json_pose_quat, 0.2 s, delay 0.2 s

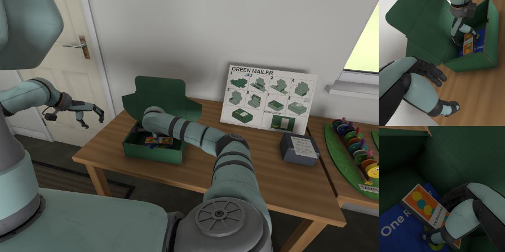R 620 1 789, 0 0 -100, 100 7 0, 51, tips 13 7 105, 18 71 106, 3 71 105. L 549 233 904, 14 -6 -99, -69 71 -14, 40, tips 13 -13 104, 18 -65 105, 4 -65 105. Base. Camera 10 -191 1323, 81 8 -58, 12 -99 3
{"right": {"position": [0.620, 0.001, 0.789], "rotation": [0.001, 0.680, 0.733, -0.001], "gripper": 0.051, "thumb": [0.013, 0.007, 0.105], "index": [0.018, 0.071, 0.106], "middle": [0.003, 0.071, 0.105]}, "left": {"position": [0.549, 0.233, 0.904], "rotation": [0.051, -0.375, 0.924, -0.055], "gripper": 0.040, "thumb": [0.013, -0.013, 0.104], "index": [0.018, -0.065, 0.105], "middle": [0.004, -0.065, 0.105]}, "base": [0.000, 0.000, 0.000]}

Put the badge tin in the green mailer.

{"right": {"position": [0.620, -0.001, 0.831], "gripper": 0.052, "thumb": [0.012, 0.008, 0.105], "index": [0.017, 0.071, 0.106], "middle": [0.004, 0.071, 0.105]}, "left": {"index": [0.018, -0.066, 0.105]}}
